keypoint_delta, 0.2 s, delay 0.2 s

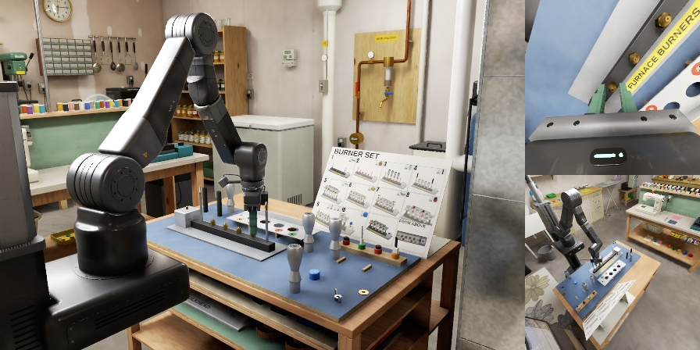R -36 452 1250, 0 100 0, 3 0 100, 24. Base. Camera 524, 0 22 97, 100 2 0

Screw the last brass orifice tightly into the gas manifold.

R500509499500500513500500487
